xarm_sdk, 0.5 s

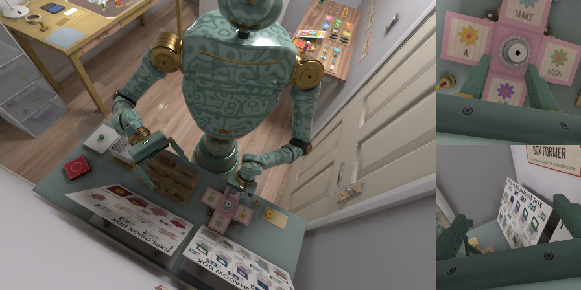R 430 -172 392, 67 74 -9, 74 -67 -1, 110. L 403 69 110, 33 -13 -93, -36 -93 0, 46. Base. Camera 665 -71 963, -51 5 -86, -7 99 10
right.set_servo_cartesian([430.1, -172.0, 391.5, -171.4, -84.8, 39.4])
right.set_gripper_position(850)
left.set_servo_cartesian([403.4, 68.6, 110.1, 179.8, -21.0, -21.2])
left.set_gripper_position(352)
base.move(0.0, 0.0, 0.0)

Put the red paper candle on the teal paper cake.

right.set_servo_cartesian([430.1, -171.4, 391.4, -171.7, -84.8, 39.6])
left.set_servo_cartesian([374.2, 171.4, 90.0, 180.0, -18.1, -14.6])
left.set_gripper_position(213)
